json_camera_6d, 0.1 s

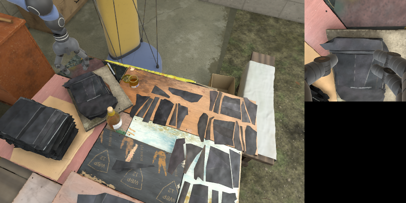R -390 -171 1042, 2 59 80, 90 -36 25, 65, tips 0 -45 177, 15 43 178, -15 43 178. Camera 1651, 0 -52 -85
{"arm": {"position": [-0.390, -0.171, 1.042], "rotation": [-0.438, -0.717, 0.542, 0.899, -0.363, 0.245], "gripper": 0.065, "thumb": [0.000, -0.045, 0.177], "index": [0.015, 0.043, 0.178], "middle": [-0.015, 0.043, 0.178]}}

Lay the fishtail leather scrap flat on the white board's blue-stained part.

{"arm": {"position": [-0.396, -0.164, 1.064], "rotation": [-0.455, -0.759, 0.466, 0.890, -0.380, 0.250], "gripper": 0.065, "thumb": [0.000, -0.045, 0.176], "index": [0.015, 0.043, 0.178], "middle": [-0.015, 0.043, 0.178]}}
